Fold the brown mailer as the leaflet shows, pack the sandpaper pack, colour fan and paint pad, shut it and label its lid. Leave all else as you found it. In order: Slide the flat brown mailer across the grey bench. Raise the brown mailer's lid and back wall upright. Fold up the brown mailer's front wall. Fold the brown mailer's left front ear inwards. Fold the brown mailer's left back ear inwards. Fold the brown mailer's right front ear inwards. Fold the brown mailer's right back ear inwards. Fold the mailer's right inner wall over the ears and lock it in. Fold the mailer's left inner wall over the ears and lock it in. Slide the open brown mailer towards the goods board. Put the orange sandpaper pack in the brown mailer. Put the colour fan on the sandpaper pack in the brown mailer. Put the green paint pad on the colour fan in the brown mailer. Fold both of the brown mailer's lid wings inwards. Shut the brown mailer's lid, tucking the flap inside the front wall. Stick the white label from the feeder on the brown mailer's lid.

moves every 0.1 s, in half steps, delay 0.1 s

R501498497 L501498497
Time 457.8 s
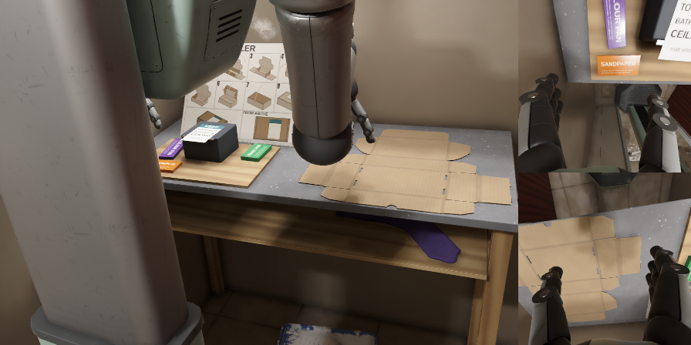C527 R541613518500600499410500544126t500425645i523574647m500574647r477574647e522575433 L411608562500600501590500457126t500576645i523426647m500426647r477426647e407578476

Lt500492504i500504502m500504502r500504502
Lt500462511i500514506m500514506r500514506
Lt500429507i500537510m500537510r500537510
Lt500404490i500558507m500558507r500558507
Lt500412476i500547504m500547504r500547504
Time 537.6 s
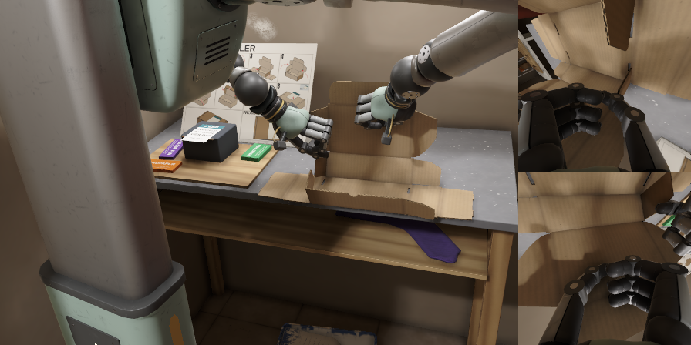C527 R565608518494567574404476514000t500500645i523511609m500511608r477511609e594522402 L532625522567574501435558550000t500500645i523489608m500488608r477489608e419543556

R501494506 L489514479
R503498514 L490516480
R506504520 L492516484t500502501
R506506520 L491514487
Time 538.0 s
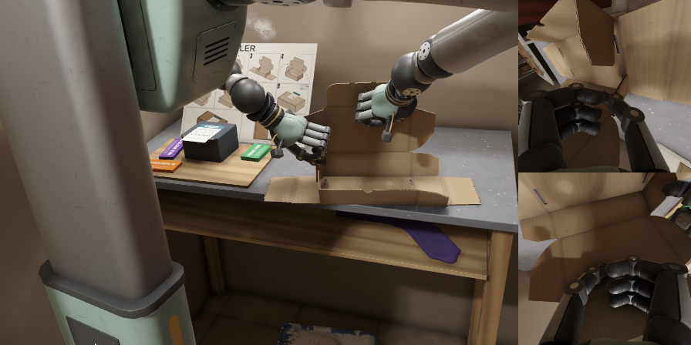C527 R566607520494567574404476514000t500500645i523511609m500511608r477511609e594522403 L530627518567574501435558550000t500498644i523489608m500488608r477489608e419546555

R502504513 L494510492t500503501
hold
Lt500503501
Lt500504502
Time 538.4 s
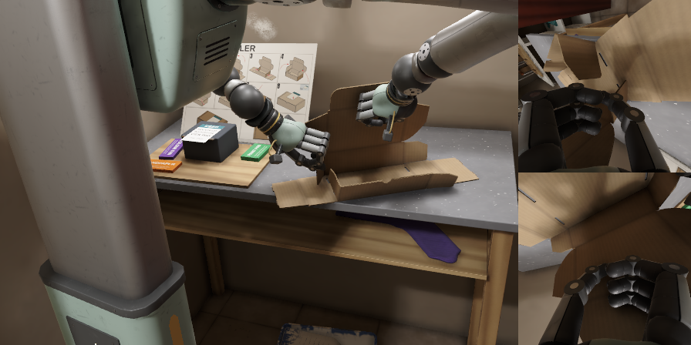C527 R567608523494567574404476514000t500500645i523511609m500511608r477511608e595523406 L529629516567574501435558550000t500498644i523489608m500488608r477489608e419548554

R500502500498500501500
R505516497488494506500
R511532495478490514500
R513540491472488516500 Lt500503501
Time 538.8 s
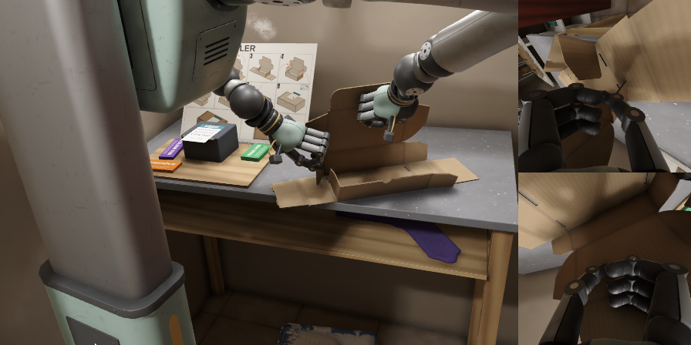C527 R567610522491569572404474513000t500500645i523511609m500511608r477511608e595523407 L529629516567574501435558550000t500500645i523489608m500488608r477489608e419548554

R513542491470488515500 Lt500503501
R513546491470488515500
R514548493471490517500
R514556497471490517500
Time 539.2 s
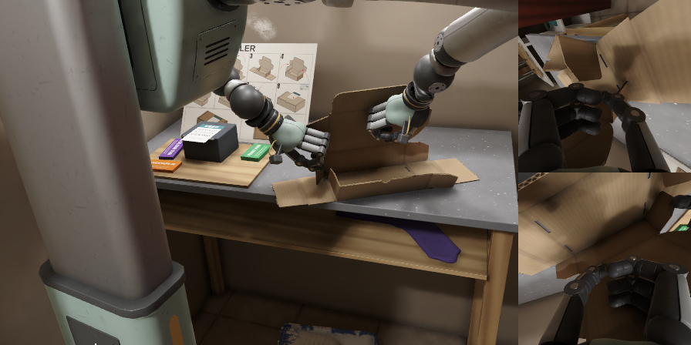C527 R570620520476581554407465511000t500500645i523511609m500511608r477511608e595523416 L529630516567574501435558550000t500501645i523489608m500488608r477489608e419548554

R513562503472490516500e487518585
R511566508476492515500e481522590
R509562509480494510500
R505546504488496504500 Lt500501500
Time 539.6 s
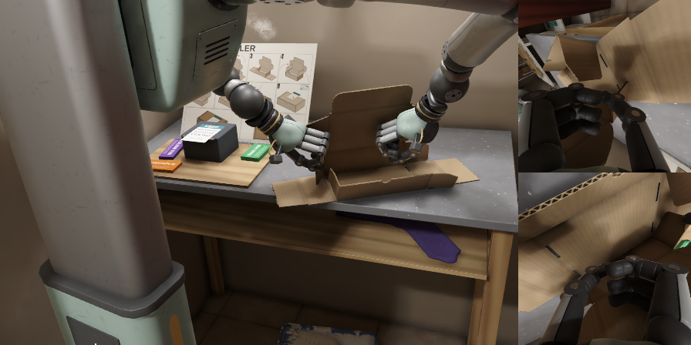C527 R573634520462586535411455513000t500500645i523511609m500511608r477511608e593527433 L529629516567574501435558550000t500501645i523489608m500488608r477489608e419548554

R503528501
R501520497500500500500
R497518495
R495512485500502500500 Lt500500501
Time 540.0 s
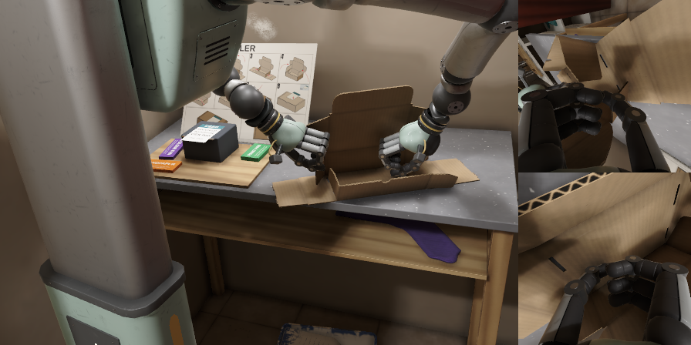C527 R574642521459586530412454514000t500500645i523511609m500511608r477511608e590531440 L529630516567574501435558550000t500501645i523489608m500488608r477489608e419548554

R489506474499506498500 L496500500
R486504464499506498500t500497502 Lt500499500
R483502462500506500500t500496502 L496498500
R483502462500506500500t500495503 L496498500
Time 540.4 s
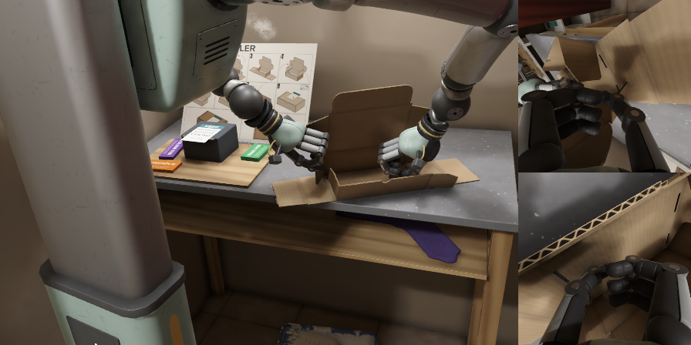C527 R573643516461586531413454516000t500503643i523511609m500511608r477511608e591532435 L529630516567574501435558550000t500501646i523489608m500488608r477489608e418548554

R481502463500506500500t500494503 L496498500
R479502463500506500500t500493503 L496498500
R477504464498506501500t500493503 L496500500
R475504464498506501500 L496500500
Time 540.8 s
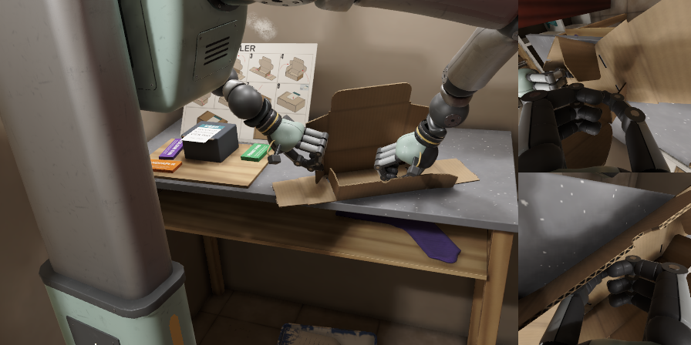C527 R570643509462586534414454520000t500503644i523511609m500511608r477511608e593531427 L528630516567574501435558550000t500500645i523489608m500488608r477489608e418548554

R472504463500506500500t500493504 L494500501
R472504463499506498500t500492504 Le502494504
R471504465497506499500 L495498498
R481506476t500492504
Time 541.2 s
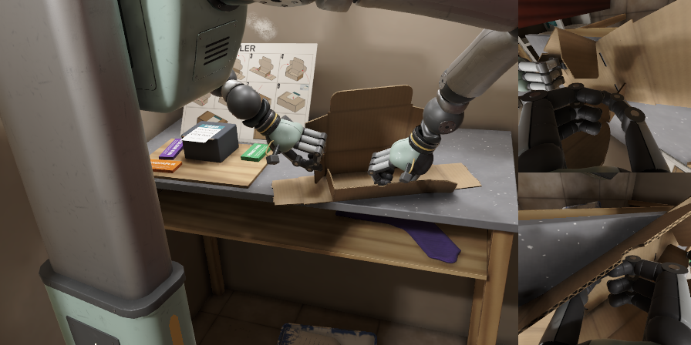C527 R565643503464586535414454524000t500502644i523511609m500511608r477511608e593531420 L527630516567574501435558550000t500500645i523489608m500488608r477489608e417547555

hold
R495506494500500500500t500492504
hold
Rt500491504
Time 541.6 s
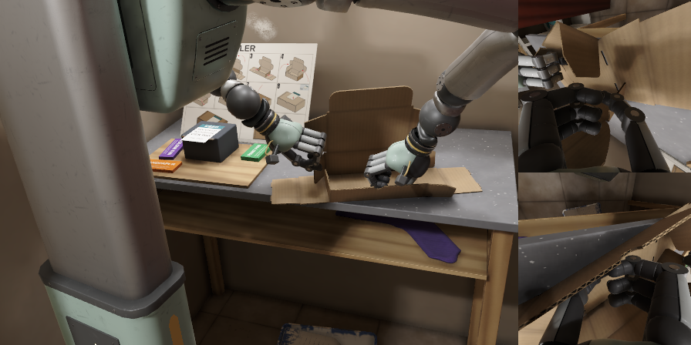C527 R563643501464586536415454525000t500501644i523511609m500511608r477511608e594531417 L527630516567574501435558550000t500500645i523489608m500488608r477489608e417547555

L498498501
Ri500500499 L498484510
L496470518
L488464515498498501500
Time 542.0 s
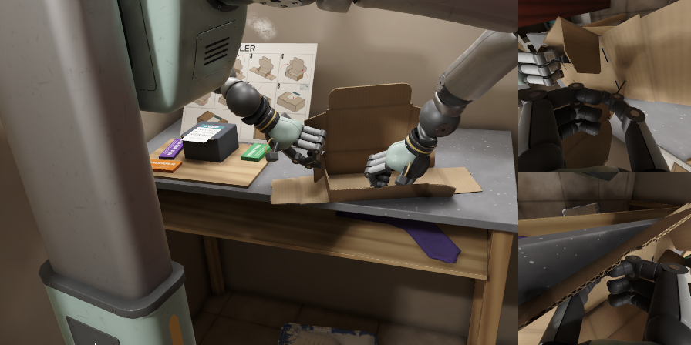C527 R563643501464586536415454525000t500501644i523511608m500511608r477511608e594531417 L527627518567574501435558550000t500500645i523489608m500488608r477489608e417546555

Rt500491504 L476466510496494502500
Rt500490505i500500501 L465482502494486505500
L459504499489478510500e487498500
L458522497486474512500e494506496
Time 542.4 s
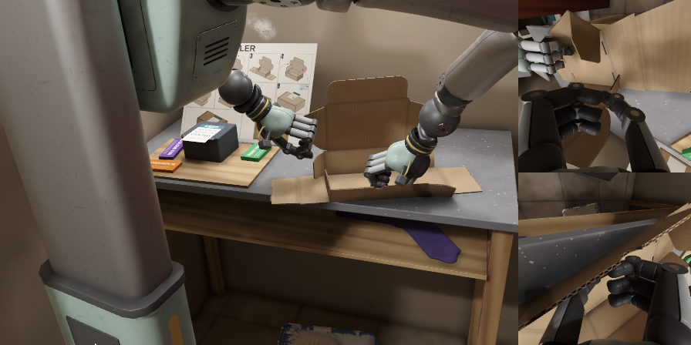C527 R563643501464586536415454525000t500501645i523511608m500511608r477511608e594531417 L521623520565576503430557543000t500500645i523489608m500488608r477489608e412543557

L460536496485474514500
L469554496485482514500
L478564500486492512500
L485556501492498506500
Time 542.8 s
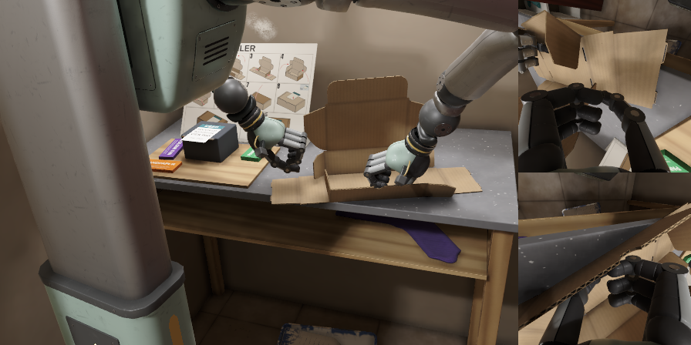C527 R563642501464586536415454525000t500500645i523511609m500511608r477511608e594531417 L514633519556583504419553524000t500500645i523489608m500488608r477489608e411546556

Rt500490504 L491538500
L495530498
L496526497e506508495
L497516499
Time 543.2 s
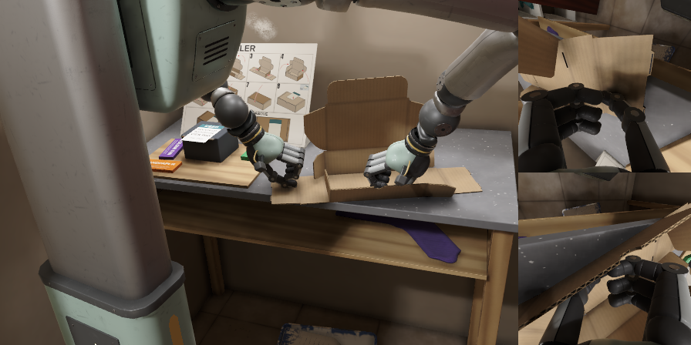C527 R563642501464586536415454525000t500500645i523511609m500511608r477511608e594531417 L512641519554584502418553523000t500498644i523489608m500488608r477489608e410550554

hold
Lt500505502
Lt500506503
R495508494 L498508501t500507503
R487508488492500502500 L496510505500504500500t500508504
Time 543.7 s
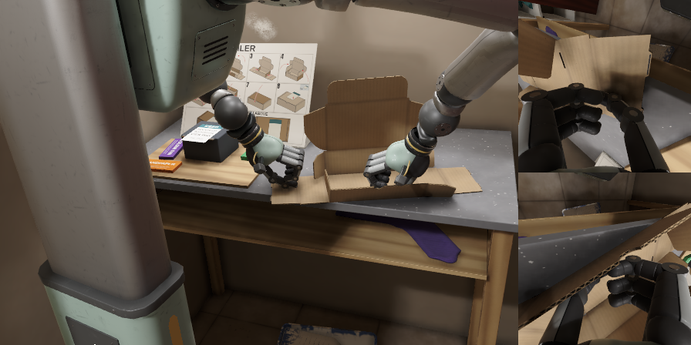C527 R563642501464586536415454525000t500500645i523511609m500511608r477511608e594531417 L512642519554584502418552523000t500496643i523489608m500488608r477489608e411550554

R479506481487498505500 L490512512500508500500t500509504
R473506478485498505500 L487512518500510500500t500510504
R469506480485500505500 L486510521500510500500t500511505
R469506480483500506500e499498521 L484510522500510500500t500512505
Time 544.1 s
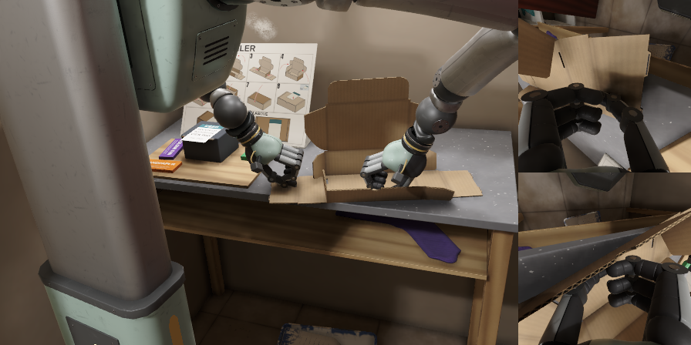C527 R560642498461588529416454529000t500499645i523511609m500511608r477511608e594530419 L511642521554584499420553528000t500494642i523489608m500488608r477489608e410549554

R469506480483500506500t500493503e499498525 L484510522500510500500t500513505
R471506479485500506500 L486510521500510500500t500514506
R470506481485500505500 L488510520500510500500t500515506
R469506480t500494503 L488510520501510502500t500516506
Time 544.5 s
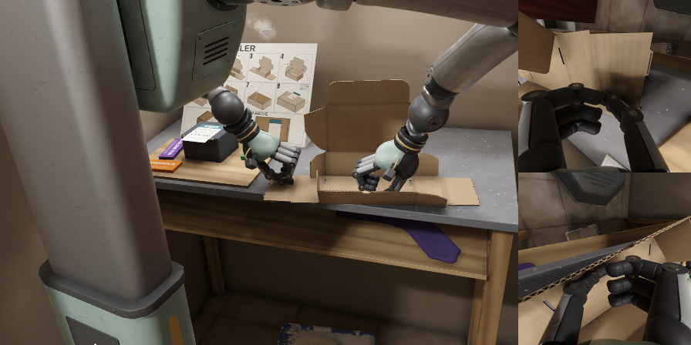C527 R555642494458588520418453534000t500499645i523511609m500511608r477511608e594530422 L510642524554584494422553533000t500495643i523489608m500488608r477489608e408546555

R470506481496502502500 L488510520501510502500t500517506
R469506480 L489512519500510500500t500517506
R472506481t500494503 L489512517500508500500t500517506
R480506488t500494503 L489512514501506502500t500518506
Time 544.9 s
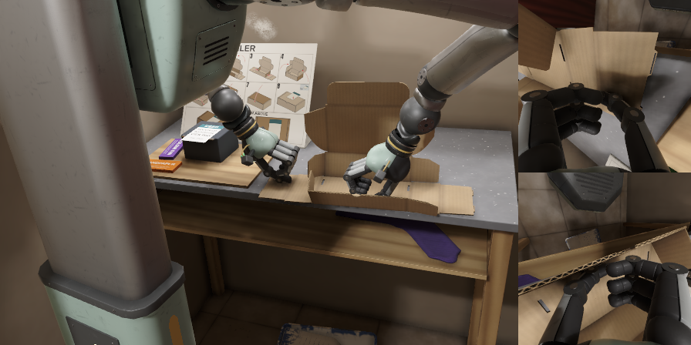C527 R549642491457588518419453536000t500499645i523511609m500511608r477511608e593530422 L509641526554584490425553539000t500497643i523489608m500488608r477489608e407544556

R490506494498500501500 Lt500518507
Rt500495503
Lt500518507
Lt500519507
R491504487
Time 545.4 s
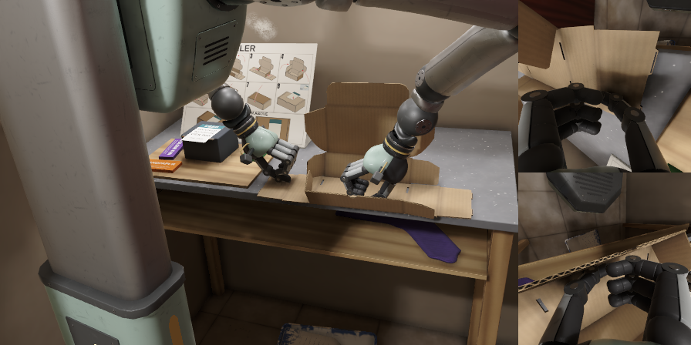C527 R548642490456588518419453536000t500500645i523511609m500511608r477511608e593531421 L509641527553584489425553540000t500498644i523489608m500488608r477489608e407544557

R487502480 Lt500519507
R491502482 L491514505t500520507
R496502488
Rt500495502 Lt500521508
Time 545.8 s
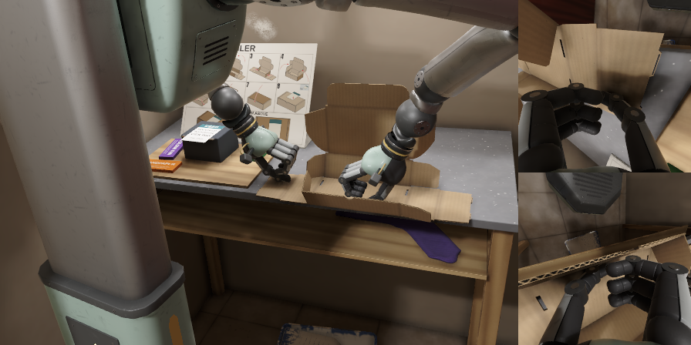C527 R547642489456588518419453536000t500500646i523511609m500511608r477511608e594531420 L509641527554584489426553540000t500498644i523489608m500488608r477489608e407544557

hold
R497498495 L490512503
R503482496 L492500502t500521508
R509462500t500495501 L495484503
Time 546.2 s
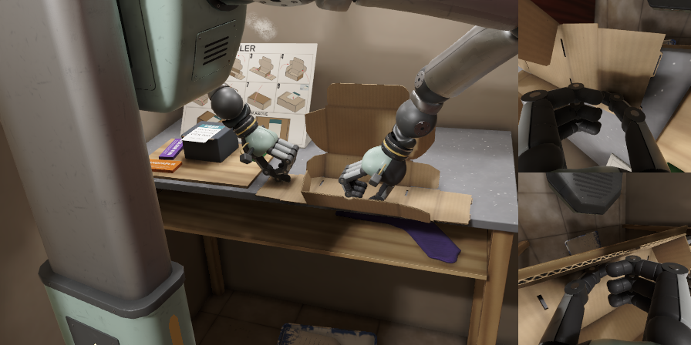C527 R547642488456588518420453536000t500499646i523511609m500511608r477511608e594530419 L509641527554584489426553540000t500499644i523489608m500488608r477489608e407543557

R512452501t500500499 L496474500
R514454497t500503498 L497468499t500514504e500480509
R517464489503502501500t500504498 L503458489502500499500t500510502e505478509
R522470482508504503500 L514446479504500498500t500489496e513480507
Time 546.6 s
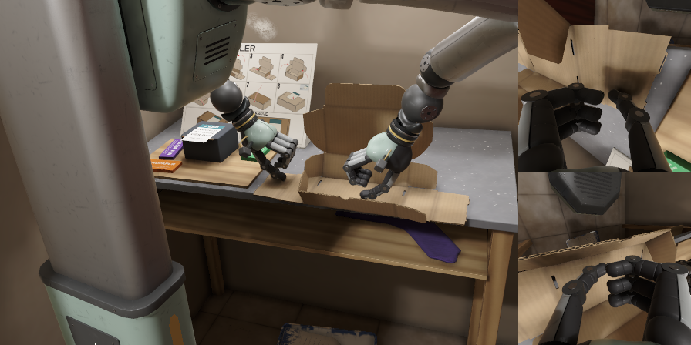C527 R550634488456588517420453536000t500496646i523511609m500511608r477511608e595526415 L508636527553584489425552541010t500517651i523489608m500488608r477489608e406541558

R530470471512506505500 L527438466504500500500t500484494e531476509
R535468464513508507500 L543438456505500502500t500485495
R541470457511510508500t500501500 L561454449505500504500t500488496
R543478451508508507500 L573476445503500510500
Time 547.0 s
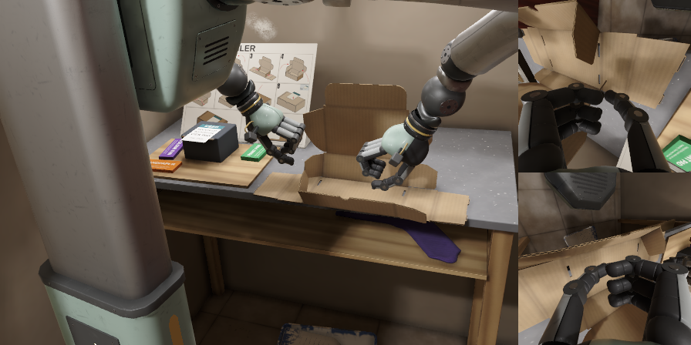C527 R556627483454585526423448536000t500499645i523511609m500511608r477511608e594521402 L514624521553584492425551542001t500507648i523489608m500488608r477489608e412536560

R542492447505508506500 L577494445502498513500e624498475
R543502444502508508500 L577504445502498513500t500498499e625500463
R539506444499508507500 L564530454502498513500e607514454
R536508443499508507500 L552556462501498515500e592526446
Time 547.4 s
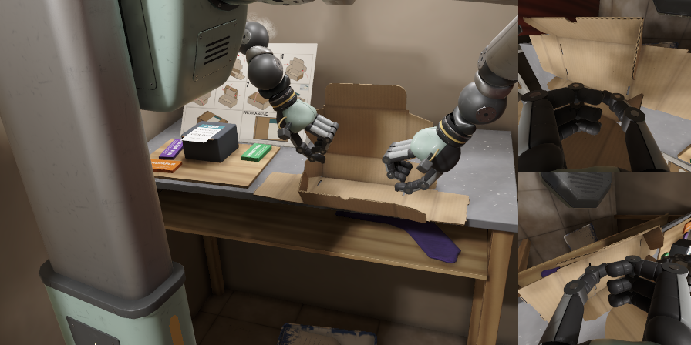C527 R566624471452581532428442539000t500500645i523511609m500511608r477511608e592517389 L531622509546589493421544542000t500501646i523489608m500488608r477489608e438536555

R534512444499508507500 L540568473501498515500e576534443
R533518450498506505500 L530570480502498513500e562532446
R522532469497504504500 L515556490e535524464
R509544487 L504540498
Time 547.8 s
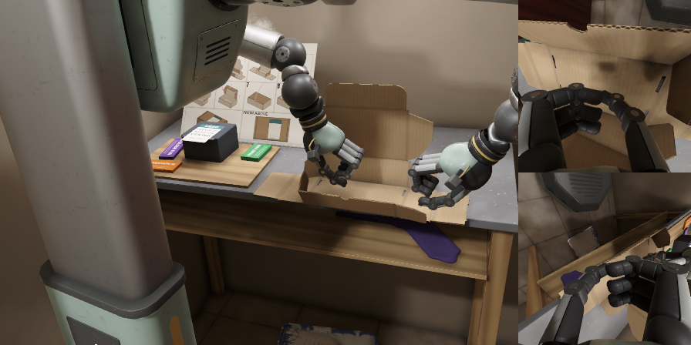C527 R575627459449579535434439543000t500500645i523511609m500511608r477511608e590516383 L541636502536593495416535541000t500500645i523489608m500488608r477489608e454542543

R497540499 L496532502
R497528504 L496528500500500500500
R498516501 L495522498
R499506498
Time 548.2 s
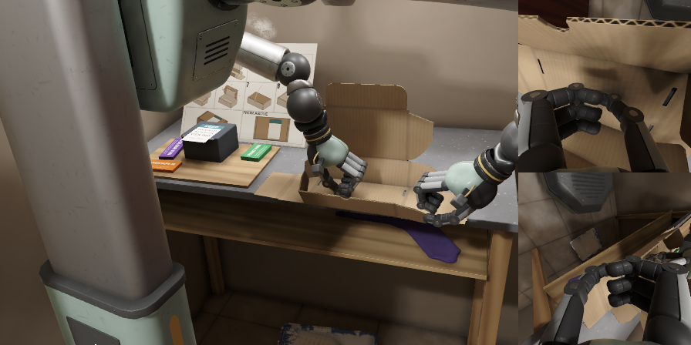C527 R576635458449579534435438544000t500500645i523511609m500511608r477511608e591519388 L541642502536593495416534541000t500494641i523489608m500488608r477489608e456545540

Lt500509505
L502514495t500510506
Lt500511507
Lt500513508
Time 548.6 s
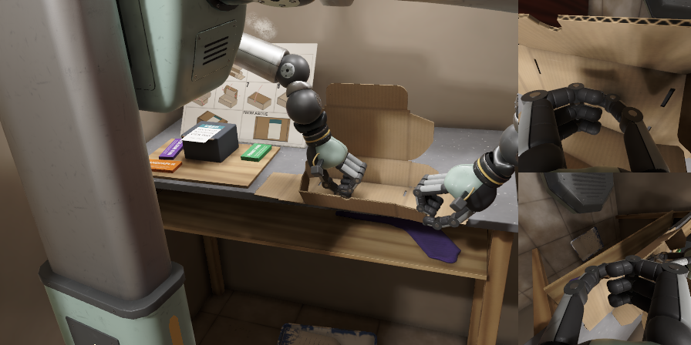C527 R576636458449579534435439544000t500500645i523511609m500511608r477511608e591520388 L542643502536593495416534541000t500492639i523489608m500488608r477489608e456545540

R501498502 Lt500514509
R501498502 Lt500516509
Lt500517510
Lt500518510
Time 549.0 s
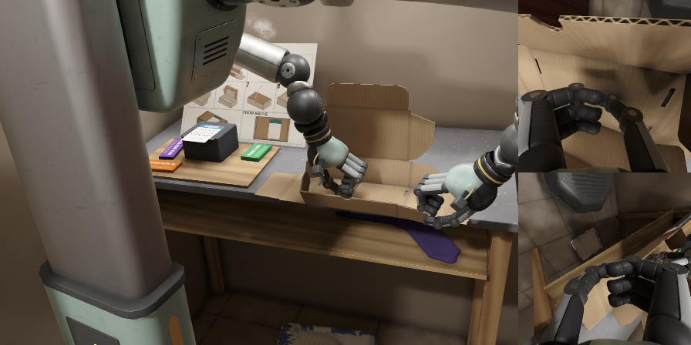C527 R576636458449579534435439544000t500500645i523511609m500511608r477511608e591520388 L542643502536593495416535541000t500492640i523489608m500488608r477489608e456545540

Lt500519510
hold
R498504505 Lt500520510
R497514511500502500500 L495520498t500521510
R494518514 L495522498t500523510
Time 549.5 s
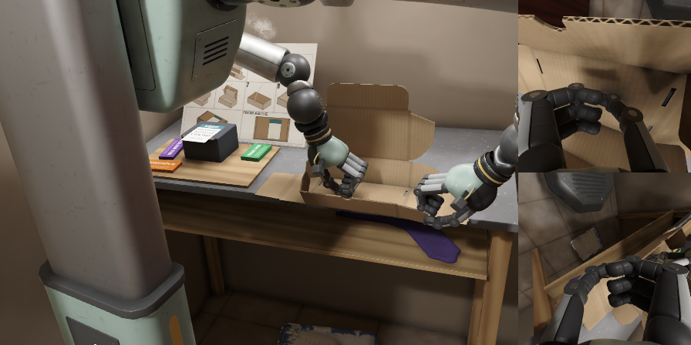C527 R576637459449579534435439544000t500500645i523511609m500511608r477511608e591520389 L542642502536593495416535541000t500494641i523489608m500488608r477489608e456545540

R496518513 Lt500524511
R502506521498498501500 L495524498t500525511
R512486537496494500500 Lt500526511
R513470552489486497500e515496555 Lt500527511
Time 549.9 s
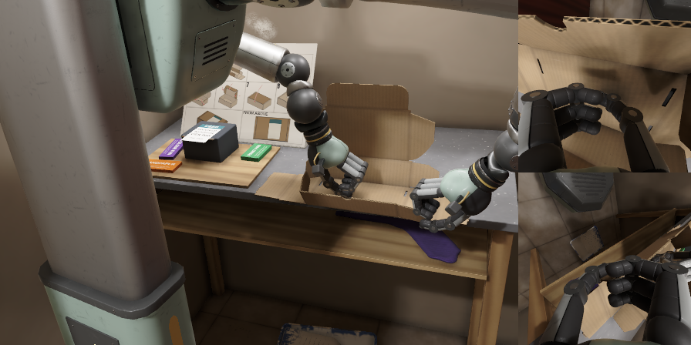C527 R575640462449579534435438545000t500500645i523511609m500511608r477511608e592523393 L542642502536593495416535541000t500494642i523489608m500488608r477489608e456545540

R506468560484478495500 Lt500528511
R491470565480478492500 Lt500529511
R469476567482484491500 Lt500530512
R447486559485490492500t500501499 Lt500532512
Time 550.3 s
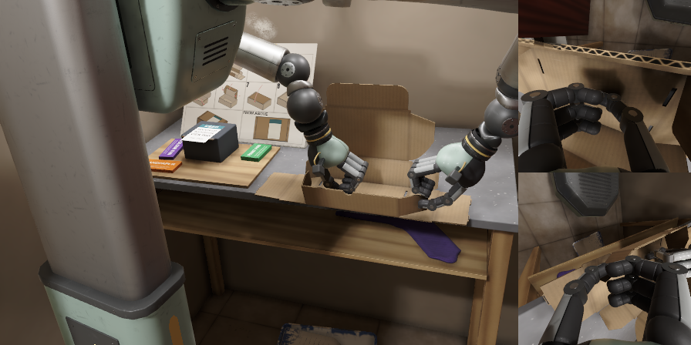C527 R576634474448583519427445542000t500499646i523511609m500511608r477511608e595522407 L542642502536593494416535541000t500495642i523489608m500488608r477489608e456545540

R428502544487492496500t500502499 Lt500533512
R429514523489488497500 Lt500533511
R442518505490478494500 Lt500533511
R480508497495486496500 Lt500533511
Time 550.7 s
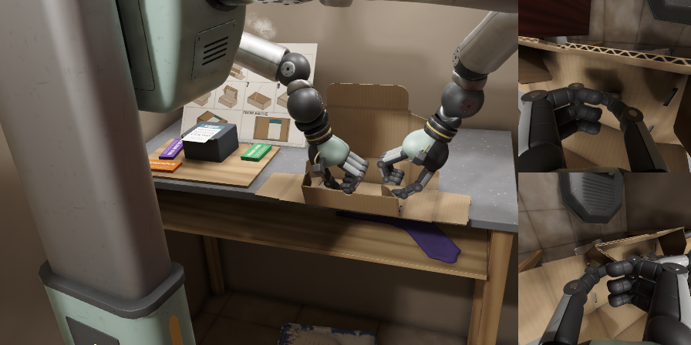C527 R564634483451587506422453541000t500500645i523511609m500511608r477511608e595524420 L543642502537593494416536541000t500496643i523489608m500488608r477489608e456545540

R534486501506508504500 Lt500534511
R564478503519520506500e507482452 Lt500534510
R564484503528514502500e503484440
R557490507534506496500 Lt500534510
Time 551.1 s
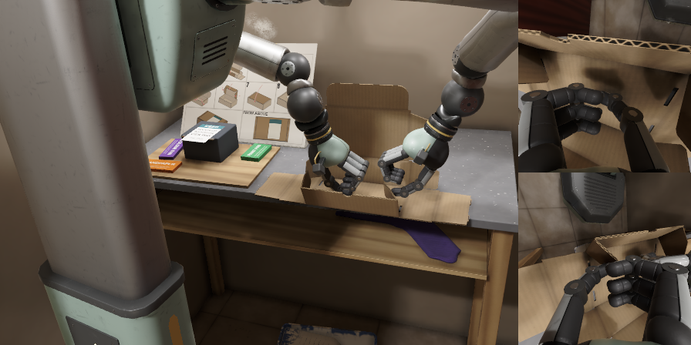C527 R567633483451586510422451539000t500501645i523511609m500511608r477511608e595523418 L543642502537593494416536541000t500497644i523489608m500488608r477489608e456545540

R549494509538500494500t500499500 Lt500534510
R545496509539498493500
R547498508539496493500
R550498510538490494500 Lt500533510
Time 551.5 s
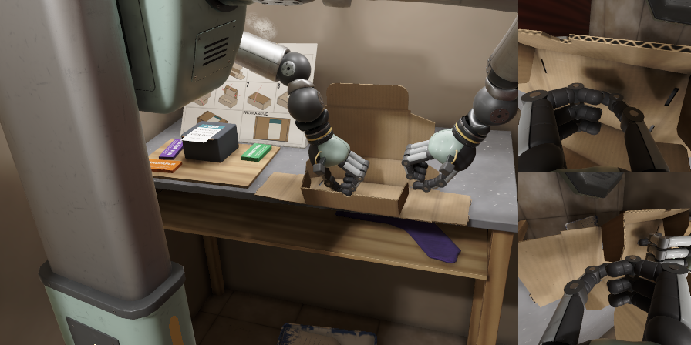C527 R579632485454582534421445526000t500500645i523511609m500511608r477511608e595522405 L543641502537593494416536541000t500498644i523489608m500488608r477489608e456545540

R552500514534486496500 Lt500532510
R554502517530482498500
R555504519530476501500
R554508526530474501500 Lt500531509
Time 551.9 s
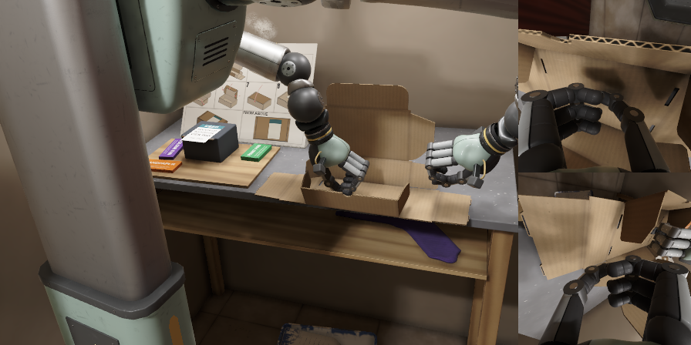C527 R591631488452572549418443503000t500500645i523511609m500511608r477511608e594525405 L543641502537593494416536541000t500498644i523489608m500488608r477489608e456545540

R556514539529474499500
R545520558523480497500
R525524579517490498500
R492522567508500498500
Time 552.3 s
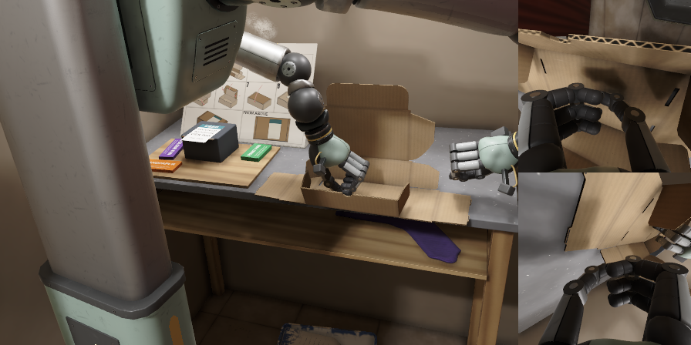C527 R602634497442561553420445476000t500500645i523511609m500511608r477511608e592534422 L543642502536593494416535541000t500498642i523489608m500488608r477489608e456545540

R455512525499508498500
R444498488492516497500 Lt500530511
R455488469487526496500
R466484468481532494500
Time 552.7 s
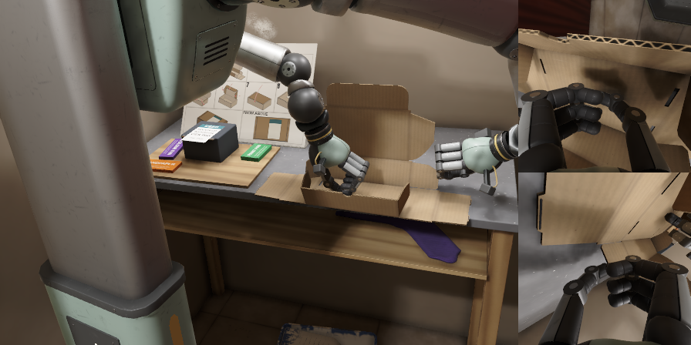C527 R596637505445562556418446479000t500500645i523511609m500511608r477511608e592537421 L543642502537593494416536541000t500498642i523489608m500488608r477489608e456545540

R466484473479532495500t500501500e507460431
R454488481478528496500
R442490487476524492500t500502500
R431496501477518494500
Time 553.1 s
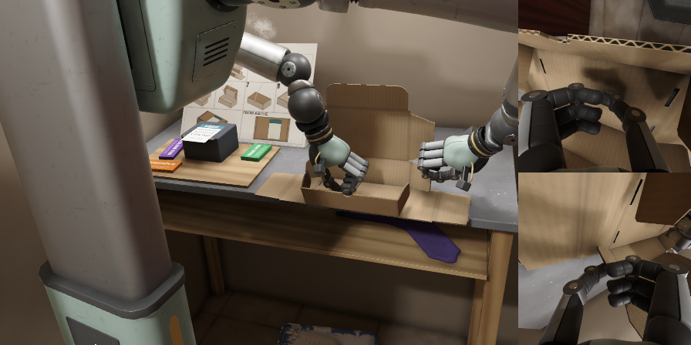C527 R588634499461572557414449507000t500499645i523511609m500511608r477511608e594528406 L543642502537593494416535541000t500498642i523489608m500488608r477489608e456545540

R425502525481510498500 Lt500531511
R432510543488510504500
R455516552496520506500
R484508526
